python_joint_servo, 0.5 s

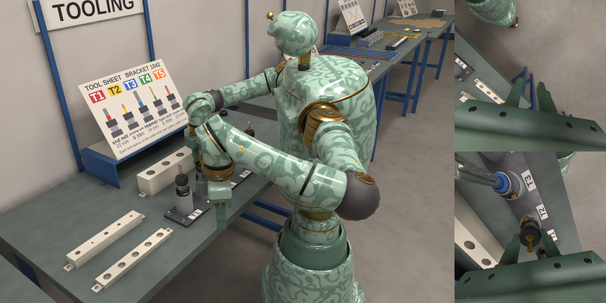R joints 82 5 -70 97 -161 141 174, 427 33 964, 1 0 -100, -62 79 0, 41. L joints 106 89 -77 114 151 -138 79, 368 457 1064, 0 0 -100, 0 100 0, 30. Torso joints 290. Base. Camera 367 1116 1602, -2 -88 -48, -100 5 -4
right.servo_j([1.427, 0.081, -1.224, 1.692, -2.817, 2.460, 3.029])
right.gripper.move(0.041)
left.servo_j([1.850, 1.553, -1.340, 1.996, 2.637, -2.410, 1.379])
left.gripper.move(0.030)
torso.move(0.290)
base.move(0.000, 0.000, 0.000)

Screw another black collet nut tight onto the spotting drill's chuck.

right.servo_j([1.424, 0.080, -1.223, 1.695, -2.822, 2.462, 3.030])
right.gripper.move(0.058)
